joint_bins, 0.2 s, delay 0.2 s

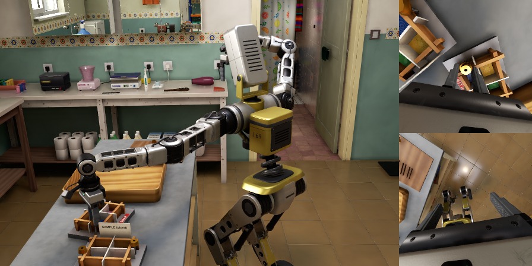R joints 155 38 -120 95 -41 102 -131, 356 -190 364, 0 0 -100, 0 -100 0, 110. L joints 91 110 -89 42 -92 91 16, 61 782 76, 1 0 -100, 99 -12 1, 30. Torso joints 306. Base. Camera -1089 1286 831, 71 -61 -35, -66 -75 -3

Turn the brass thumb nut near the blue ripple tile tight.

128 128 128 127 128 129 128 255 130 128 129 128 125 130 212 69 127 128 128 128
